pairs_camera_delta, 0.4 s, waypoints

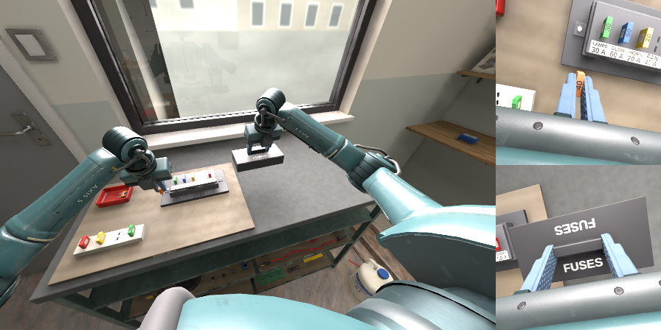R 37 -56 612, -11 51 86, 96 -18 23, 59. L -278 72 524, -9 55 83, 96 -18 22, 8. Base. Camera 505, 0 -78 -62

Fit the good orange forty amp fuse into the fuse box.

R: position x=+0 y=+0 z=+0 grip=-10 | L: position x=+80 y=-51 z=+68 rotation rx=+0.4 ry=+0.0 rz=+0.0 grip=-8 | base forward=+0 left=+0 turn_left=+0.0
